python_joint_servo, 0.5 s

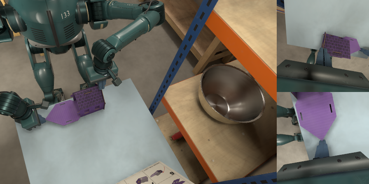R joints 76 42 -70 101 -88 91 -39, 461 -137 19, -3 26 -96, 99 11 0, 0. L joints 121 35 -104 101 -64 87 -111, 437 126 141, 2 -5 -100, 11 -99 5, 1. Torso joints 234. Base. Camera 845 12 824, -42 32 -85, 36 92 16
right.servo_j([1.331, 0.736, -1.220, 1.757, -1.537, 1.583, -0.687])
right.gripper.move(0.000)
left.servo_j([2.111, 0.619, -1.817, 1.763, -1.122, 1.522, -1.938])
left.gripper.move(0.001)
torso.move(0.234)
base.move(0.000, 0.000, 0.000)

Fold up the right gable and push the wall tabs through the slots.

right.servo_j([1.382, 0.710, -1.191, 1.750, -1.492, 1.625, -0.653])
left.servo_j([2.113, 0.561, -1.828, 1.733, -1.126, 1.554, -1.919])
